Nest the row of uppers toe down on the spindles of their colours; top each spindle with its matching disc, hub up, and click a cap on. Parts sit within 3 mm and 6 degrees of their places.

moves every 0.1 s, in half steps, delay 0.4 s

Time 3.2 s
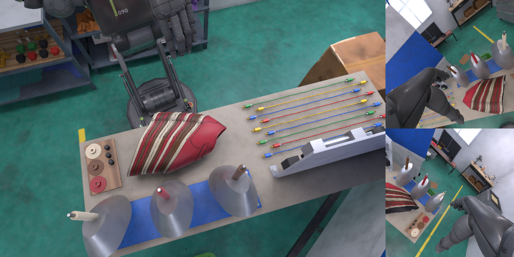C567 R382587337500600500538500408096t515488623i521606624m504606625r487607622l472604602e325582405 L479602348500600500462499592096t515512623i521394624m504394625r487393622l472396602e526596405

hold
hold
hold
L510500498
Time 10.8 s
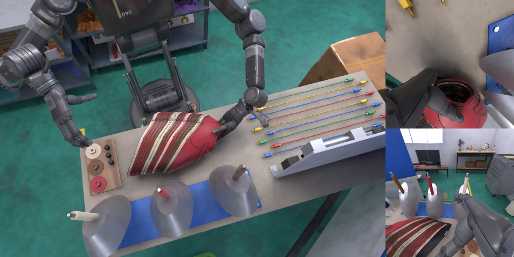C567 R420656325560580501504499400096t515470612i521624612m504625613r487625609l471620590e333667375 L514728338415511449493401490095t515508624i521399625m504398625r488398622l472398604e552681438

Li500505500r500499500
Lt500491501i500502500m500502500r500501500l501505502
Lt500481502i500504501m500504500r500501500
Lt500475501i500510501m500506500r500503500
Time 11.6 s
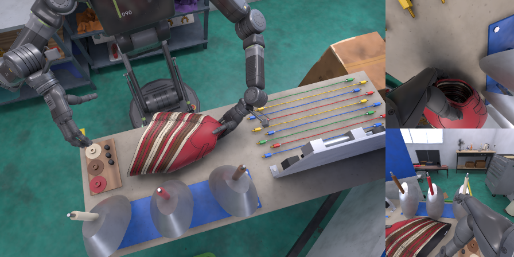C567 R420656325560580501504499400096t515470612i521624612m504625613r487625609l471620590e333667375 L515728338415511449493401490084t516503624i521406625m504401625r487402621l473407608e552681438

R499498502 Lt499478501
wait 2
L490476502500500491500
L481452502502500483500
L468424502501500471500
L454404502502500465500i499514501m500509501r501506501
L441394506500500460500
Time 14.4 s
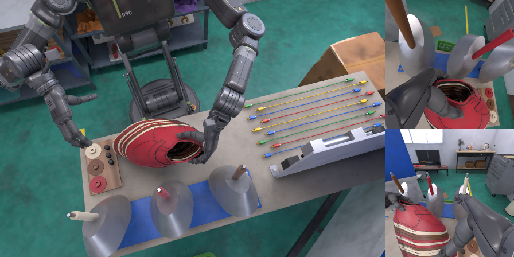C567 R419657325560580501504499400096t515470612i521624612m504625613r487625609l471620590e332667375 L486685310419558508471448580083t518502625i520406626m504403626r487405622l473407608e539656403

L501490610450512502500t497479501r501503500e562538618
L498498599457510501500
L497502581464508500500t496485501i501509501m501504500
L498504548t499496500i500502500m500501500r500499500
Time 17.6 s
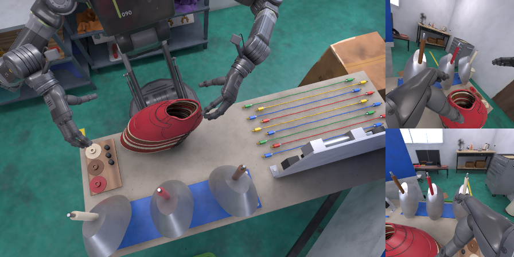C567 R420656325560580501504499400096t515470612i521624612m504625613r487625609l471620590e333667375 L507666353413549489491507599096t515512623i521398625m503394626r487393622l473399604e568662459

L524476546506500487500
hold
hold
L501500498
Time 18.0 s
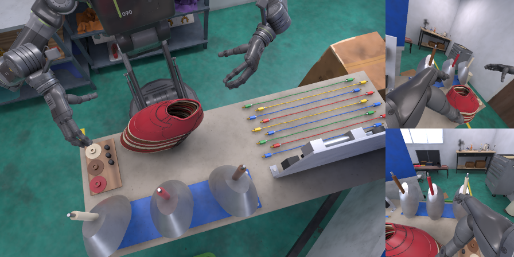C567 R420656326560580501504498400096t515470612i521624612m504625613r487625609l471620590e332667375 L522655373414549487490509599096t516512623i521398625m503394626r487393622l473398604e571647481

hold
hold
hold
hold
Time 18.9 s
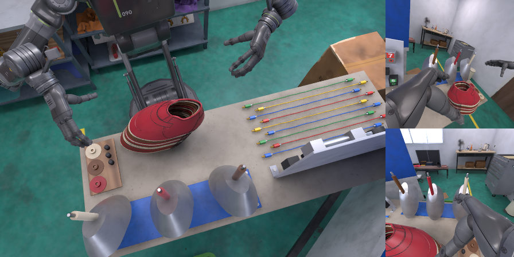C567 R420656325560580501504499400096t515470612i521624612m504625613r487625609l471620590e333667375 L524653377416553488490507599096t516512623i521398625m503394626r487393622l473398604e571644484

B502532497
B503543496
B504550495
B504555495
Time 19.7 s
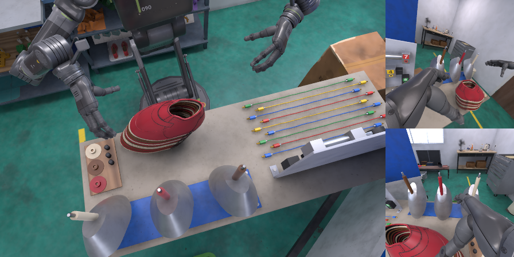C567 R442656333560580500502498400096t515470612i521624612m504625613r487625609l471620590e356667384 L547653383416553489491507599096t516512623i521398625m503394626r487393622l473398604e595644489

B504553495
B503546496
B503537496
B502528497
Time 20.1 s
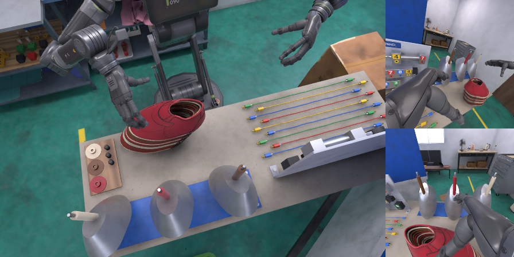C567 R465656340560580499501498400096t515470612i521624612m504625613r487625609l471620590e379667393 L571653389416553490493507600096t516512623i521398625m503394626r487393622l473398604e621644493

B501517498
hold
hold
R494504499l500499501 B500500500
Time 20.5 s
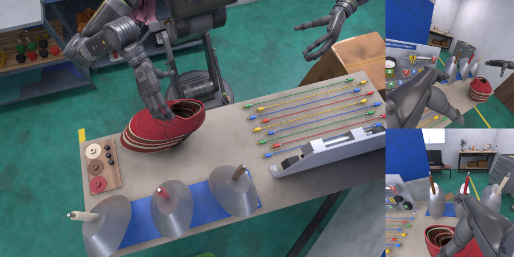C567 R480656345560580498499498400096t515470612i521624612m504625613r487625609l471620590e394667399 L587654392415553491494507600096t516512623i521398625m503394626r487393622l473398604e638644496

R502526501503494508500t500505503i500496504m500496504r500496504l501495505
R513552504505488516500l501495505
R518580504507484521500i500495504m500495504r500495504
R516602504510484521500i500495503m500495503r500495503
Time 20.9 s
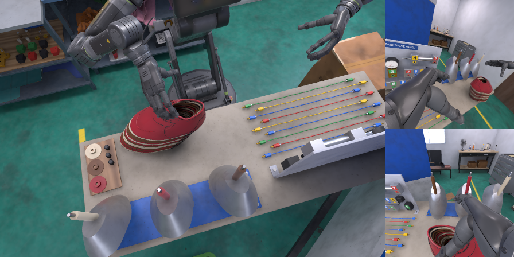C567 R480657345560580498499499400096t515470612i521624612m504625613r487625609l471619590e396667399 L587653392416553492495507600096t516512623i521398625m503394626r487393622l473398604e639644496

R516610504506490514500
R517602506504496506500t500501501
R514582507t500502502m500499501r500499501
R511556505t500502500i500498501r500494504l500495504
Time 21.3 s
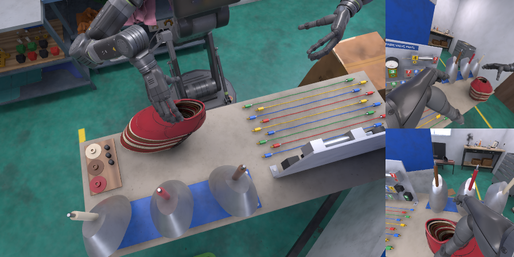C567 R483671347550587508509504400096t515475615i521618617m504619618r487620614l472614595e397670400 L588654392416553492494507600096t516512623i521398625m503394626r487393622l473398604e639644497

R507530504498500499500t500501500m500498502r500498501l500498502
Rt500504502i500495503m500495503r500494503l500495504
Rm500494503r500495503l500494504
R498498499i500496503m500494503r500496503l500491506
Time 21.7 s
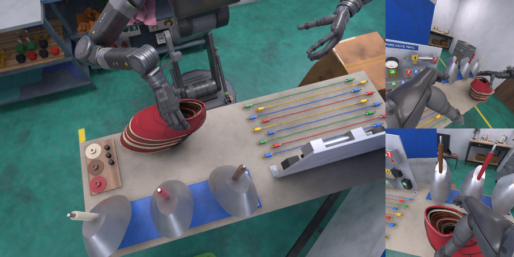C567 R486688348547588510510506401096t515477617i521616618m504617619r488616616l472613596e398676405 L588653392416553492494507600096t516512623i521398625m503394626r487393622l473398604e640644497

Rt500503502i500496503m500495503r500496503
Rt500503502i500495503m500496503r500501499
Rt500505503i500493503m500495502l500501499
Rt500505503i500493503m500494501
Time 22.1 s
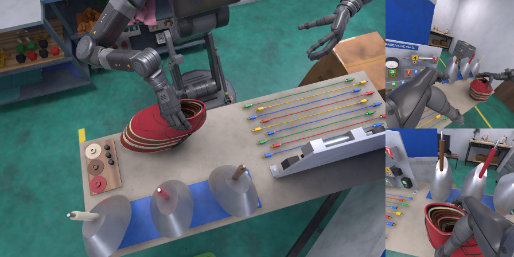C567 R487690348547588509510505401096t515480619i521611621m504611623r488610620l472606601e398677406 L588653392416553492494507600096t516512623i521398625m503394626r487393622l473398604e640644497

Rt500505503i500495502m500495500
Rt500506502i500495501m500501500l500503498
Rt500506502m500501500
Ri500496500
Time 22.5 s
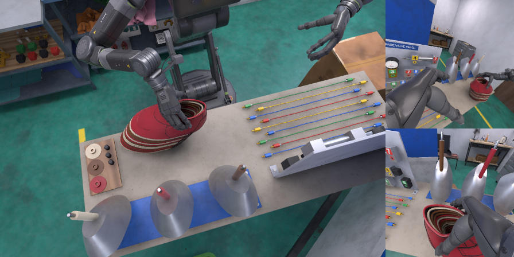C567 R487690348547588509510505401096t515484621i521606624m504606625r488611619l472603603e398677406 L588653392416553492494507600096t516512623i521398625m503394626r487393622l473398604e639644497

Rt500505501i500496500
Rt500505500i500501500
Rt500504501i500498500m500499500
Rt500511503i500493502m500496501r500499500
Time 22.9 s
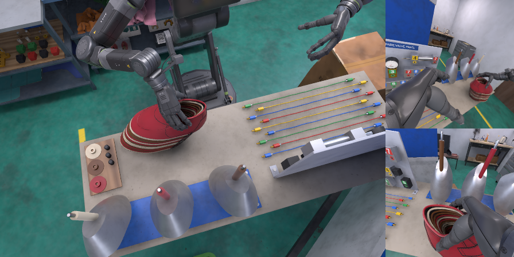C567 R487690348547588509510505401096t515491624i521599626m504606625r488611619l472606601e398677406 L588653392416553492494507600096t516512623i521398625m503394626r487393622l473398604e639644497

Rt500518503i500487502m500493501r500498501
Rt500520503
R498494499
R496490498500500496500r500498501
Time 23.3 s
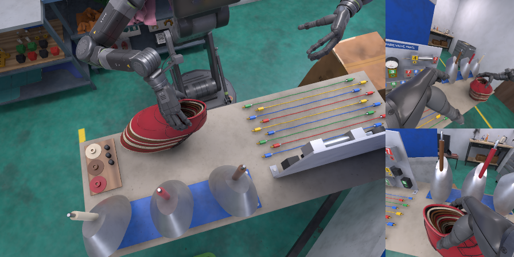C567 R487690348547588509510505401093t515494625i521599625m504605625r488611619l472607600e398677406 L588653392416553492494507600096t516512623i521398625m503394626r487393622l473398604e639644497

R497482496501500494500
R495476497501502489500i499488501
R493468496502502487500
R490462497502500483500
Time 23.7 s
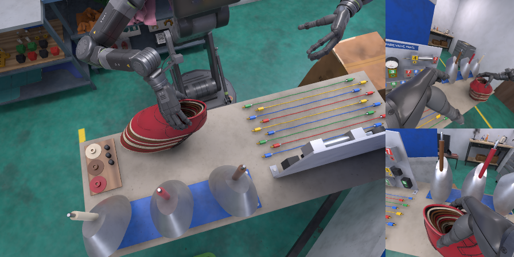C567 R486689348548587510510505401090t515496625i521598626m504605626r488610620l472607600e398677406 L588653392416553492494507600096t516512623i521398625m503394626r487393622l473398604e639644497

R488456496501500480500
R484452496502500479500i500488502m500494501r500498501
R482448496503502477500
R480448495504502475500
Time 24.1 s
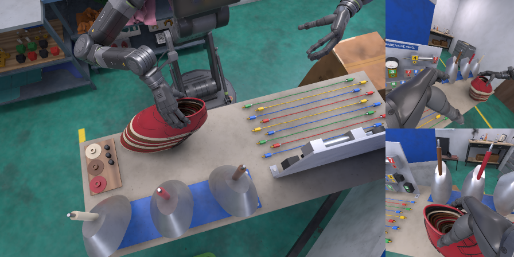C567 R485683347555583510510505401088t515497626i520597626m504604626r488608620l472607600e396675407 L588653392416553492494507600096t516512623i521398625m503394626r487393622l473398604e639644497

R478454496503502477500m500495500r500496501
R476464495501500480500
R484478496502500487500
hold
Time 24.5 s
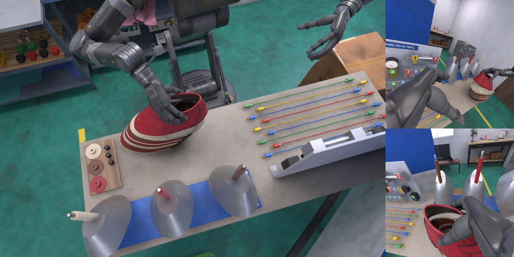C567 R483673347568573511510505401085t514499626i521596626m504602626r488607621l472607600e392673410 L588653392416553492494507600096t516512623i521398625m503394626r487393622l473398604e639644497

R498498499
Rt501515501i500490501r500498500
Rt501514501
R493490492498506495500t501516501i500488501m500496500r500497501
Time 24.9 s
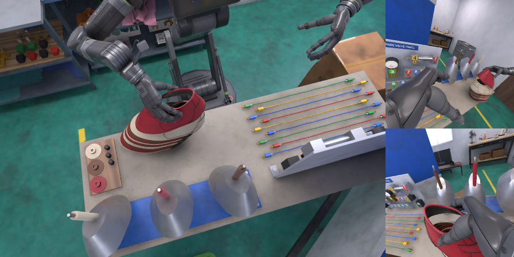C567 R479668346574566511510505401083t514500626i521595626m504601626r488604622l472607600e391673413 L588653392416553492494507600096t516512623i521398625m503394626r487393622l473398604e639644497

R476474477498518486500t501516500m500495500r500497501
R455456460497534474500t501517500i500488500
R435442446497546465500i500487500
R433432433498554463500t501517500i500487500m500495500
R438430422502560470500t501518500i500487500m500495500
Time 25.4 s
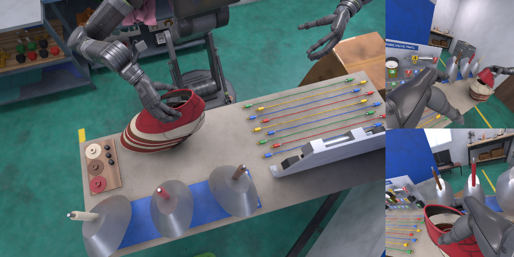C567 R478666344577563507505504400079t515502626i521594626m504599626r488603622l472607600e390674414 L588653392416553492494507600096t516512623i521398625m503394626r487393622l473398604e639644497

R453428410506566479500m500495500e526490439
R468434402511570487500i500487500m500495500e537470407
R481438394512574495500e558460384
R489442392509576500500t502518499i500486500m500495500
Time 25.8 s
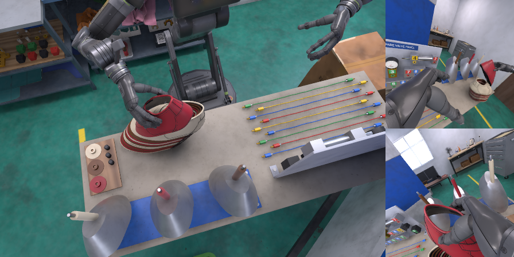C567 R466653330587544477472506404077t515503626i521592626m504598626r488602622l472607600e393678416 L588653393416553492494507600096t516512623i521398625m503394626r487393622l473398604e639644497

R502450394503574504500
R514464400498564508500
R527484406496552509500t502518499i500485500m500494500
R535506412497540510500
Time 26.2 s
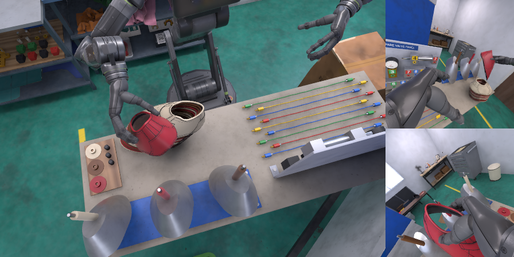C567 R460642309569542442431515429074t514505626i521591626m504596626r488601623l472607600e403672395 L588653392416553492494507600096t516512623i521398625m503394626r487393622l473398604e639644497

R539532417497528510500t502518499i499484500m500494500e581488458
R540556424499520511500t502519498m500493499e567496473
R533582434499514511500e553510488
R527600446500510509500t502519498i500484499e543522499
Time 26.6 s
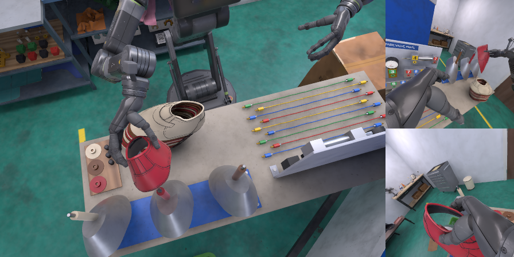C567 R463638289542544421410511458071t515506625i521590626m504595626r488601623l472607600e423667379 L588654392416553492494507600096t516512623i521398625m503394626r487393622l473398604e639644497

R518606464500506509500t501521498i500482499m500493500e528530507
R510594480501504507500e517530511
R504576491500504504500t502522498i500482499m500493500e510526512
R503562495
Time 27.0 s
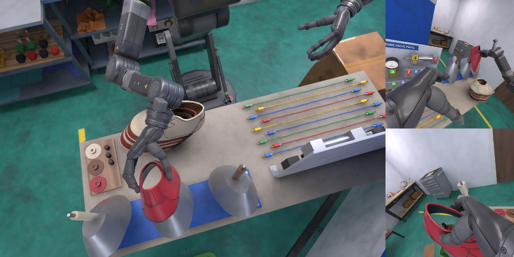C567 R469653275530546416405505469068t515507625i521589626m504593625r488601623l472607600e434669376 L588654392416553492494507600096t516512623i521398625m503394626r487393622l473398604e639644497

R500554496
R500548496
R499544497
R499542497t499522497
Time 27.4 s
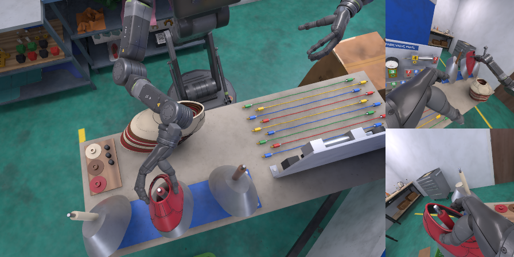C567 R471670272526547416404502471065t515508625i521587626m505591626r488601623l472607600e437674378 L588654392416553492494507600096t516512623i521398625m503394626r487393622l473398604e639644497

R500544496
R500542496
R498540495
R498536495t498525498i499484499
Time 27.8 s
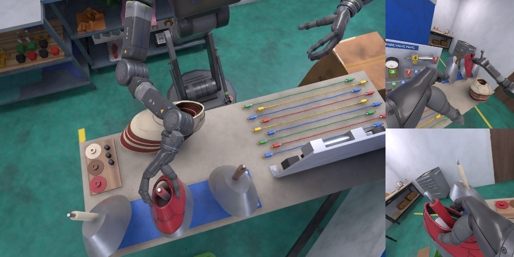C567 R471678271526546415404502471065t518508625i521586626m505590625r488601623l472607600e438677379 L588653392416553492494507600096t516512623i521398625m503394626r487393622l473398604e639644497

R498532495502500501500
R497524496e500500500
R499524497t499515500i499491500m500496500
R497518496t500502500i500499500m500499500r500499500
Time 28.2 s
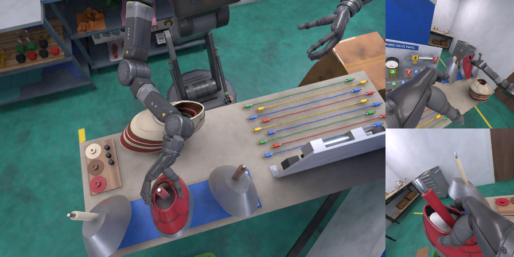C567 R471685270527547416404502471074t516502624i522589626m505594625r488601623l472607600e439679380 L588654392416553492494507600096t516512623i521398625m503394626r487393622l473398604e639644497

R497516496t500501500i500500501m499500500r500500501l500501499
Rt500501500i500500501m499500500r500501500l500502499
Rt499501500i499500500m499500500r500502500l500503498
Rt499501500i499500500m500501500r500502499l500503498
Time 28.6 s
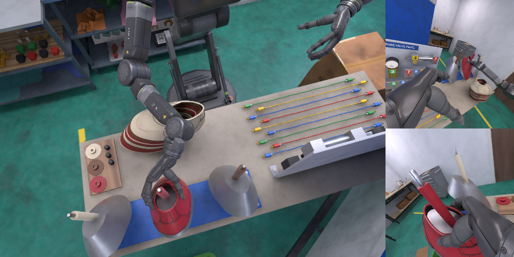C567 R472687270527547416404501471080t517499624i522592625m505596625r488603622l472607600e439679381 L588653393416553492494507600096t516512623i521398625m503394626r487393622l473398604e639644497

Rt499495500i499506500m500507500r500509496l500507494
Rt498490498i499509499m499514498r500512493l499509493
Rt498484495i500517495m499518494r500518488l498511490
Rt499484493i500517493m499515492r500516488l498508492
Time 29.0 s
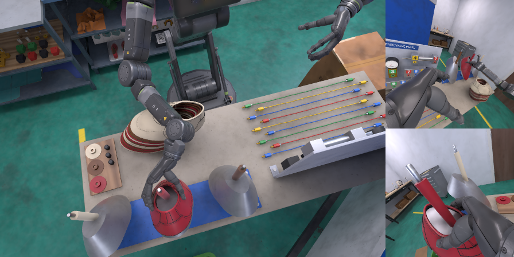C567 R472689269526547416404501471085t517496624i522594625m505599625r488605622l472610599e439679381 L588654392416553492494507600096t516512623i521398625m503394626r487393622l473398604e639644497

Rt500491495i500512494m500508494r500510493l498507493
Rm500502499r500505496l499504495
R499496506502500501500m500498502r499500500
R503488530518498504500m500497502r500498502
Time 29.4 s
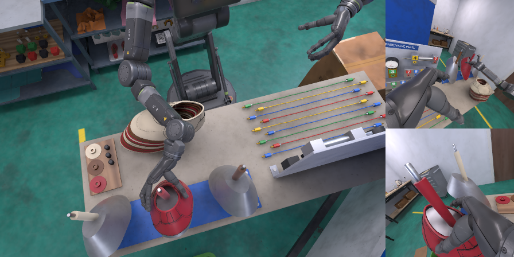C567 R471689269526547416404502471096t515480620i521611622m504616620r488623611l470621588e439679381 L588654392416553492494507600096t516512623i521398625m503394626r487393622l473398604e639644497

R503478562539496506500r500496503l499500500
R508468596557482506500r500496504l500499502
R511466617568466503500r500496503l501498503e454478497
R513470627566446497500r500496503l501497503e437480506
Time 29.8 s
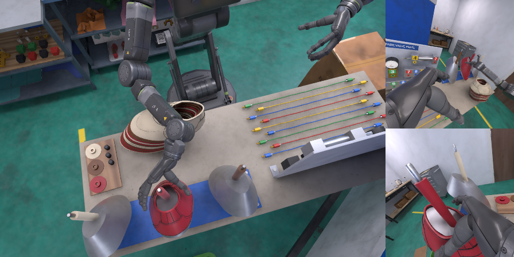C567 R472688271526551418404502471096t515477617i521616618m504617620r487626608l470624584e439679381 L588654392416553492494507600096t516512623i521398625m503394626r487393622l473398604e639644497

R513472627555432494500r500495503l501497504e429484516
R512476629539420493500r500495503l501497503
R511480626526414493500r500497502l501498502
R514484625511410496500l501497503
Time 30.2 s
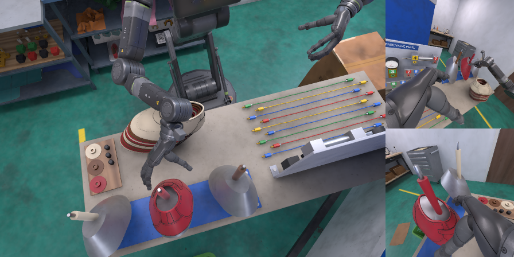C567 R475684293538578451412515455096t515477617i521616618m504616620r488621612l470621588e431676381 L588654392416553492494507600096t516512623i521398625m503394626r487393622l473398604e639644497

R515484623496410500500l501496504
R516486620481412506500t501500500l500496504
R517488614473418509500t501500500
R516492597471430510500t499500500
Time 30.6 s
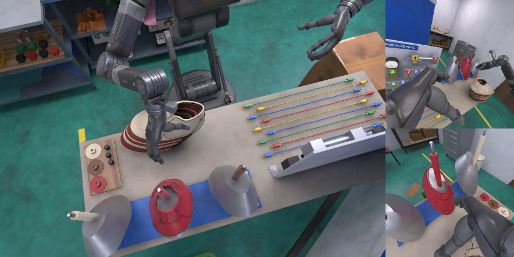C567 R478681316555583489442529424096t515478617i521616618m504616620r488617615l471618591e420676386 L588653392416553492494507600096t516512623i521398625m503394626r487393622l473398604e639644497

R514494576473446509500t499500500
R508496542484470505500
R503498517493488501500
hold
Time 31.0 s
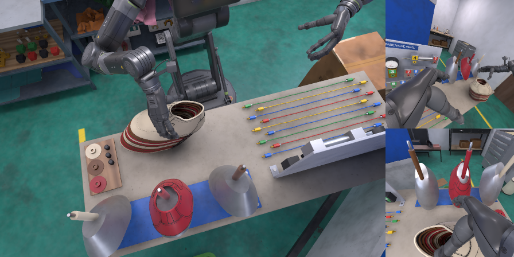C567 R482678341550586509497512401096t516478617i521616618m504616620r488617615l472614595e402675399 L588653392416553492495507600096t516512623i521398625m503394626r487393622l473398604e639644497

hold
hold
hold
hold
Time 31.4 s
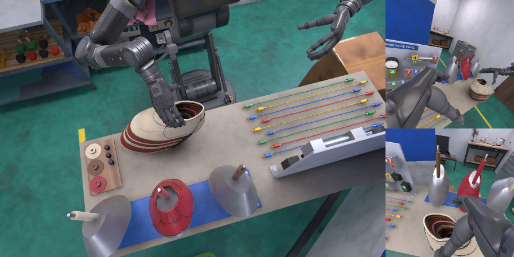C567 R483678347547588509510504401096t515478617i521616618m504616620r488617615l472614595e399675403 L588653392416553492494507600096t516512623i521398625m503394626r487393622l473398604e639644497

R499500497
hold
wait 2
R507528504499500502500
R514556507496502503500
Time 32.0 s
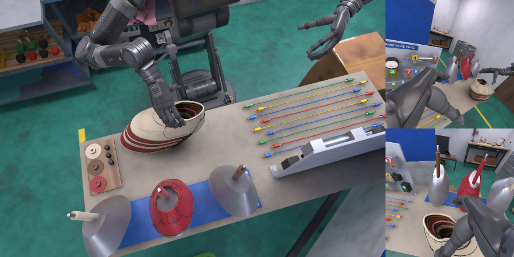C567 R482678346547588509510505401096t515478617i521616618m504616620r488617615l472614595e399675403 L588653392416553492494507600096t516512623i521398625m503394626r487393622l473398604e639644497

R520572510496502503500
R518564509495502502500
R513550506496502503500
R509534504t500502501i500497502m500497502r500498502l500497502
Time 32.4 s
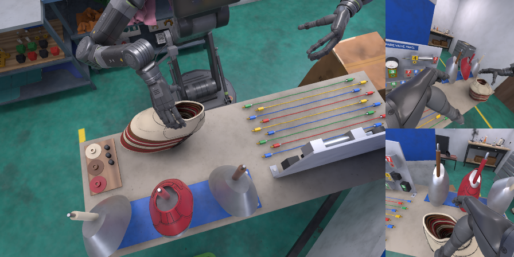C567 R484683347546588508510504401096t515478617i521616618m504616620r488617615l472614595e399677404 L588653392416553492494507600096t516512623i521398625m503394626r487393622l473398604e639644497

R504516502t500505503i500495503m500495503r500496503l500495504
Ri500494503m500495503r500495503
R500500500i500494503m500495503r500494503l500495503
Ri500495503m500495503r500495503l500495504
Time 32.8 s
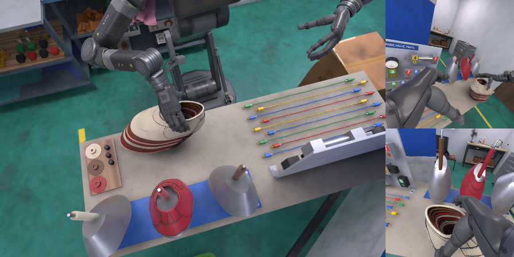C567 R487694348545589505508502400096t515478617i521615619m504616620r488617616l472613596e401682408 L588653392416553492494507600096t516512623i521398625m503394626r487393622l473398604e639644497

Rt500504502m500495502r500495503l500494504
Rt500504502i500495502m500494501r500501500l500501500
R499500502500500500500t500504502i500495502m500494500
Rt500503501m500499500
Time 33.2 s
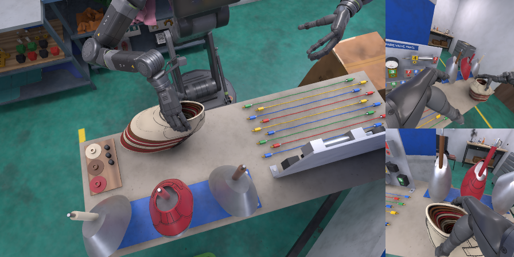C567 R487695348545589505508502400096t515483620i521609623m504609624r488611619l472606601e401682409 L588653392416553492494507600096t516512623i521398625m503394626r487393622l473398604e639644497

Rt500504502i500497501
Ri500495500
Ri500496500
Rt500505501i501500500m500501500
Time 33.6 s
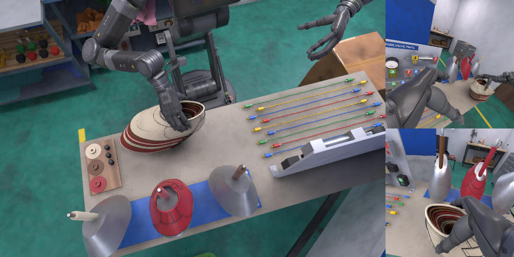C567 R487695348544589505508501400096t515487623i521603625m504605625r488612620l472607601e401682409 L588653392416553492494507600096t516512623i521398625m503394626r487393622l473398604e639644497

Rt500507501i500501500
hold
Rt500504501i500496501m500498500r500497501l500497502
Rt500511503i500491502m500495501r500496501
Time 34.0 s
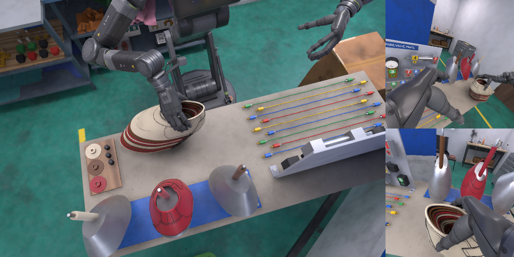C567 R487695348544589505508501400096t515491624i521601625m504606625r488612619l472607601e401682409 L588653392416553492494507600096t516512623i521398625m503394626r487393622l473398604e639644497

Rt500520503i500487502m500493501r500496501
R498498499t500522503
R498494499501502498500
R496490498500502496500t499520502i499488502r500497501
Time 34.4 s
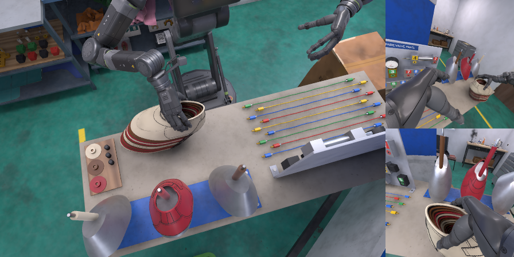C567 R487695348544589505508501400095t515494624i521600625m505606625r488610620l472606601e401682409 L588653392416553492494507600096t516512623i521398625m503394626r487393622l473398604e639644497

R496484498499500493500m499494501
R494476499501500489500
R494468499502500487500
R492460498502502483500
